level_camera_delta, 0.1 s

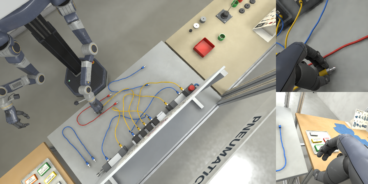R -716 1072 70, 28 94 -19, 8 -21 -97, 28, tips 15 25 124, 24 68 125, 6 68 125, -10 40 66, -21 39 60. L -328 1317 169, -8 99 -11, -65 3 76, 12, tips 15 -32 125, 24 -58 126, 6 -59 126, -10 -40 66, -22 -39 60. Base. Camera 2173, 0 97 24, 100 0 0

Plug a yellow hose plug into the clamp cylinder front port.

R500500500500500500501t500500500i500500500m500500500r500500500l500500500 L502494501500500500488t501488497i499507498m500504498r500500499l501500499 B500500500
